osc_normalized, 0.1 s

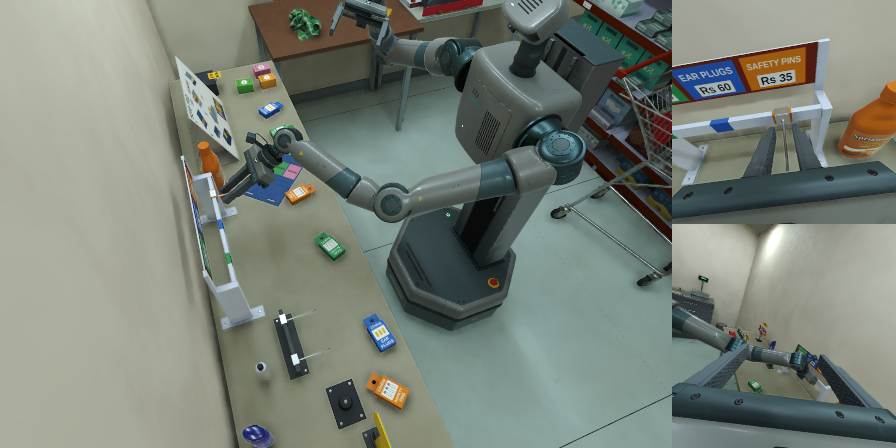R 412 -311 474, 56 83 -7, 82 -53 22, 128. L 896 -113 184, 82 1 -57, 1 -100 -1, 30. Base. Camera 839 711 1093, -19 -55 -81, -94 34 0

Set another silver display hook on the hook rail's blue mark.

[0.000, 0.000, 0.000, 0.000, 0.000, 0.000, -1.00, -0.015, 0.000, 0.033, 0.000, 0.000, 0.000, 0.53, 0.000, 0.000, 0.000]
